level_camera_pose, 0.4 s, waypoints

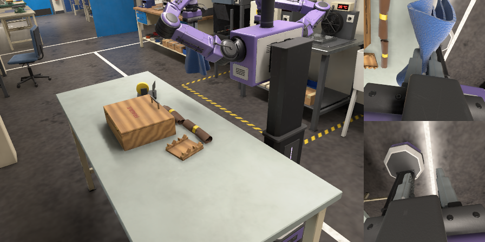R 480 459 1913, 0 100 0, 85 0 53, 40. L 34 358 1603, 0 100 -1, 82 0 57, 14. Base. Camera 1644, -4 48 87, 100 8 0
R620615728500600500585500553040 L509590651500600499582500557014 B500500500

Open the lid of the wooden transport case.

R621614727500600500585500553040 L509589650500600500582500557008 B506500514
